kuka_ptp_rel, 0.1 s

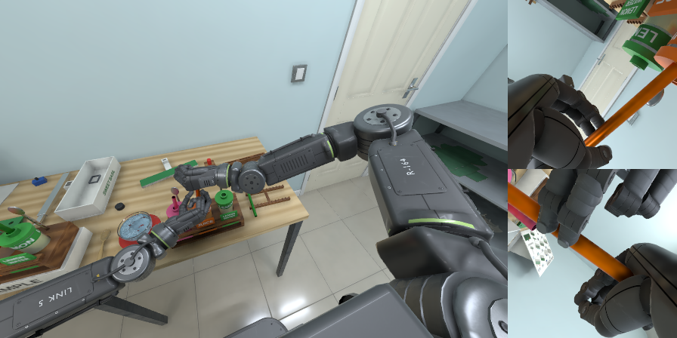R joints 100 38 -120 117 112 27 -113, 521 41 275, 87 49 0, -49 87 0, 0, tips 14 38 101, 21 43 105, 5 39 104, -8 34 51, -18 34 46. L joints 56 53 -89 128 -52 -26 7, 475 20 213, 94 -29 17, 26 95 18, 17, tips 12 -25 104, 19 -54 105, 5 -54 105, -8 -34 54, -18 -33 48. Torso joints 773. Base. Head -20 43. Camera 132 -28 598, 68 -25 -68, -35 -94 0

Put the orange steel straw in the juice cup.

L: GRIP(16.9)
